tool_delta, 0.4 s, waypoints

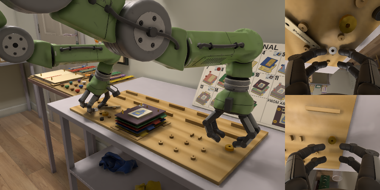R 225 339 567, -6 100 -7, 79 0 -61, 32, tips 18 -24 131, 18 24 131, -18 24 130, -18 -23 131. L -211 362 895, -37 90 21, -48 0 -88, 25, tips 18 20 131, 18 -21 131, -18 -20 130, -18 20 130. Base. Camera 1183, -1 33 94, 100 2 0

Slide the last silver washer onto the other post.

R500500500500500500501t500500500i500500500m500500500r500500500 L500500500500500500488t500494499i500506500m500506500r500495500 B500500500
